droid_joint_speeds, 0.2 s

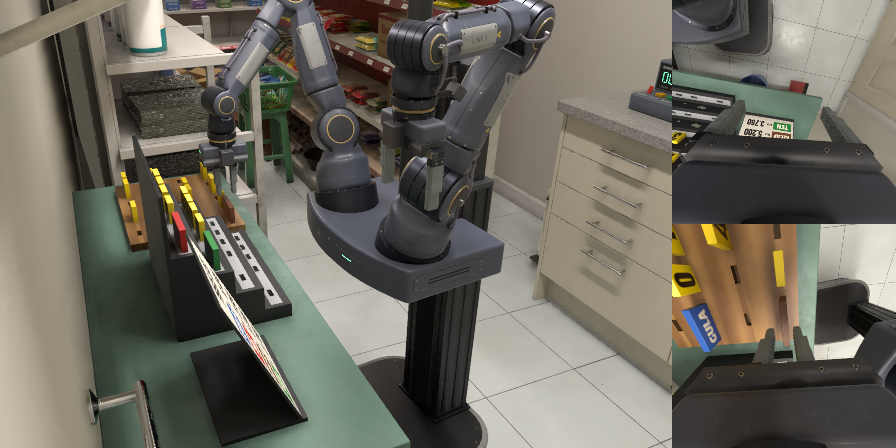R joints 15 9 3 127 -29 43 -75, 325 -292 101, 0 1 -100, -99 11 0, 26. L joints 22 -22 5 105 -17 91 -18, 240 360 331, 0 0 -100, 0 100 0, 110. Torso joints 510. Base. Camera 788 1098 724, -44 -78 -45, -87 49 0

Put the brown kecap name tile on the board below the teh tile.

[0.02, 0.08, -0.04, 0.06, -0.08, -0.15, 0.05, 0.76, 0.00, 0.00, 0.00, 0.00, 0.00, 0.00, 0.00, 0.00, 0.000, 0.000, 0.000, 0.00]
